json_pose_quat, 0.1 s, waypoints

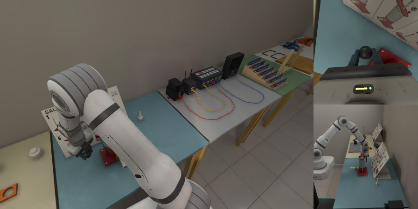R 514 272 61, 0 0 -100, 65 -76 0, 38. Base. Camera -2 113 775, 66 -32 -67, -44 -90 0
{"arm": {"position": [0.514, 0.272, 0.061], "rotation": [0.002, 0.939, 0.345, -0.002], "gripper": 0.038}, "base": [0.000, 0.000, 0.000]}

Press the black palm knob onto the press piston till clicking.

{"arm": {"position": [0.514, 0.272, 0.141], "rotation": [0.000, 0.938, 0.347, -0.001], "gripper": 0.029}}
